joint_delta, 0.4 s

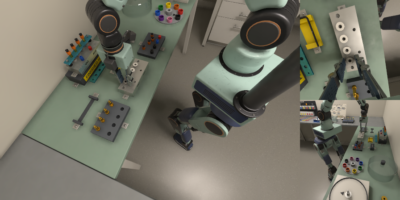R joints -13 34 43 116 -34 42 -37, 316 324 918, 1 0 -100, -91 -42 -1, 31. Torso joints 376. Camera -26 465 1430, 35 -27 -90, -68 -73 -5

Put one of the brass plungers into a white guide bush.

R518492525496505520498501 T501
